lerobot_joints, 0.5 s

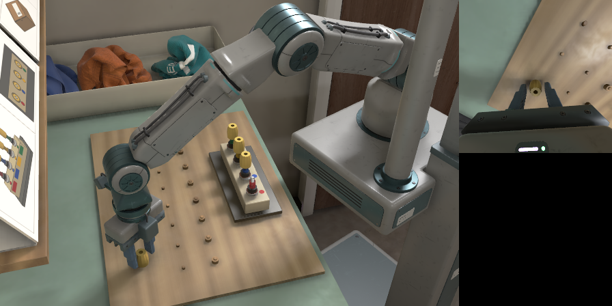R joints -91 60 -14 69 15 53 58, 130 639 34, -1 -1 -100, 29 -96 1, 37. Torso joints 516. Base. Camera -543 916 867, 63 -46 -63, -59 -81 0
{"j1.pos": -91.0, "j2.pos": 60.5, "j3.pos": -13.6, "j4.pos": 68.7, "j5.pos": 15.3, "j6.pos": 53.1, "j7.pos": 58.1, "grip.pos": 34, "t1.pos": 516.5, "forward.pos": 0.0, "left.pos": 0.0, "turn_left.pos": 0.0}

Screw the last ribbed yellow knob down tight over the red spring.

{"j1.pos": -91.0, "j2.pos": 61.0, "j3.pos": -13.5, "j4.pos": 68.7, "j5.pos": 15.3, "j6.pos": 52.6, "j7.pos": 58.1, "grip.pos": 16, "t1.pos": 516.5, "forward.pos": 0.0, "left.pos": 0.1, "turn_left.pos": 0.0}
